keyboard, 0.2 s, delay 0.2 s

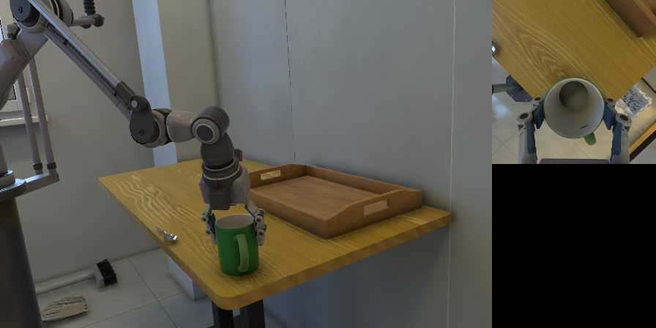R -41 288 706, 9 94 33, 97 0 -26, 76. Camera 1078, -2 21 98, 100 9 0

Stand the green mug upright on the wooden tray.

> r11 x10
